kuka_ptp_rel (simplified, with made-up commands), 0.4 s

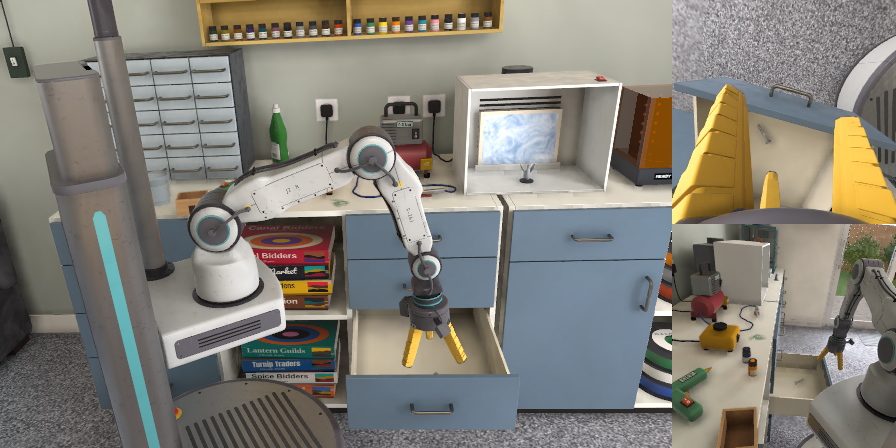R joints 29 62 102 11 -117, 450 -212 205, 8 -4 -100, -100 3 -8, 101. Torso joints 252. Camera -202 -1026 987, 42 82 -40, 88 -48 -5

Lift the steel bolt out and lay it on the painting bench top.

PTP_REL {A1 -9.53, A2 -5.04, A3 4.43, A4 -4.97, A5 9.06}
GRIP(100.8)
